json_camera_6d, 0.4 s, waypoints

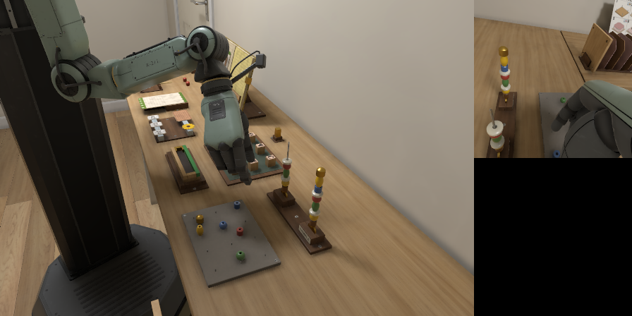R 24 17 750, 35 74 57, -12 64 -76, 31, tips 19 22 149, 20 93 150, 8 53 89, -13 48 80. Camera 528, 0 -84 -54
{"arm": {"position": [0.024, 0.017, 0.750], "rotation": [0.929, -0.194, -0.314, -0.122, 0.641, -0.758], "gripper": 0.031, "thumb": [0.019, 0.022, 0.149], "index": [0.020, 0.093, 0.150], "middle": [0.008, 0.053, 0.089], "ring": [-0.013, 0.048, 0.080]}}

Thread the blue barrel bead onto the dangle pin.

{"arm": {"position": [-0.011, 0.032, 0.760], "rotation": [0.832, -0.244, -0.498, -0.292, 0.570, -0.768], "gripper": 0.016, "thumb": [0.019, 0.030, 0.149], "index": [0.020, 0.081, 0.150], "middle": [0.008, 0.053, 0.089], "ring": [-0.013, 0.048, 0.080]}}
